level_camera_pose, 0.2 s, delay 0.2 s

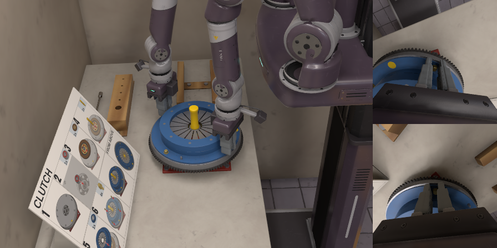R -119 937 1168, 1 100 0, 50 0 86, 16. L 64 938 992, 0 100 1, -50 1 -87, 16. Base. Camera 1023, -4 65 76, 100 6 0
R470734542501600500550500586016 L516735498500600501450501413016 B500500500

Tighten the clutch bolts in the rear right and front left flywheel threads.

R470734542500600500530500595000 L516735499500600501471501404000
